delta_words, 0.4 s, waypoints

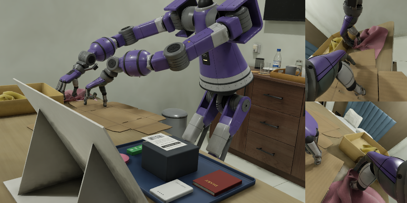R -403 393 1552, -7 100 -6, -71 -9 -70, 34, tips 15 21 124, 21 70 125, 4 69 125, -12 69 122. L -257 400 1477, -1 100 0, 98 1 -18, 56, tips 15 1 124, 15 -95 125, 6 -44 74, -10 -40 66. Base. Camera 417, 1 25 97, 100 -4 0

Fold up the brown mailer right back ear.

R right 4 up 40 away 2 close 26t501515497i500494498m500497499r500498500 L right 20 up 31 near 8 ccw 3 open 8t500505500i500496500m500500500r500500500 B500500500
